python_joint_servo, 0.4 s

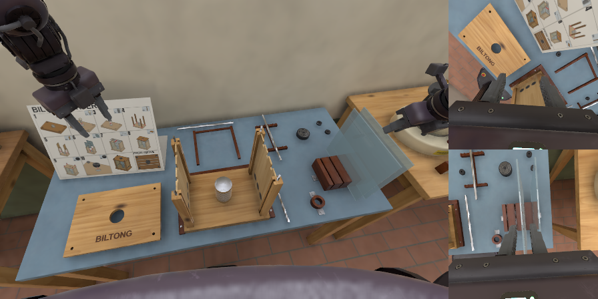R joints 135 89 -128 95 -76 2 -91, 479 -511 312, 34 4 -94, 11 -99 0, 22. L joints 138 44 -137 99 -75 31 -169, 496 290 374, 0 0 -100, 82 -57 0, 59. Torso joints 761. Base. Head -4 54. Camera 128 -7 742, 58 -4 -81, -7 -100 0
right.servo_j([2.352, 1.552, -2.237, 1.649, -1.332, 0.027, -1.580])
right.gripper.move(0.022)
left.servo_j([2.417, 0.761, -2.396, 1.733, -1.304, 0.536, -2.951])
left.gripper.move(0.059)
torso.move(0.761)
base.move(0.000, 0.000, 0.000)
head.move(-0.068, 0.942)

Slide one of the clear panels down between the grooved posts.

right.servo_j([2.339, 1.546, -2.241, 1.649, -1.314, 0.028, -1.574])
left.servo_j([2.416, 0.761, -2.396, 1.732, -1.304, 0.536, -2.951])
